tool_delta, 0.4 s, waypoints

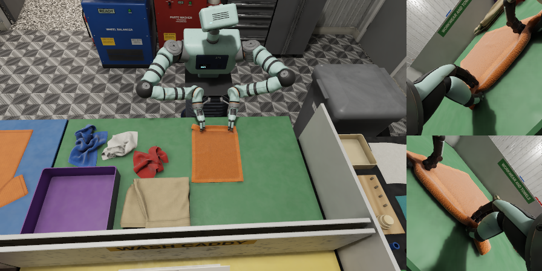R 46 1139 865, 5 97 -25, 18 -25 -95, 14, tips 14 30 102, 17 54 104, 3 58 104. L 211 1139 876, -2 97 -25, 6 25 97, 21, tips 13 -26 103, 18 -59 105, 4 -62 105. Base. Camera 1953, 4 81 58, 100 -5 0

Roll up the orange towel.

R500504501496500500486t500505499i500494500m500495500 L499495502504500499488t500493499i500506500m500506499 B500500500
